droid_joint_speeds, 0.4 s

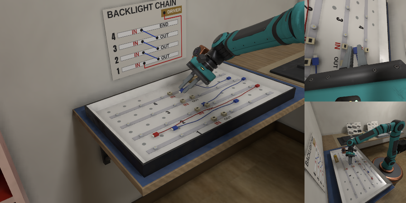R joints 40 12 103 52 67 25, 712 -335 72, 56 47 -68, 81 -12 58, 12. Camera 276 534 554, 49 -72 -48, -84 -53 -7

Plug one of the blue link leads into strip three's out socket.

[-0.02, -0.14, 0.16, 0.00, -0.38, -0.63, 1.00]
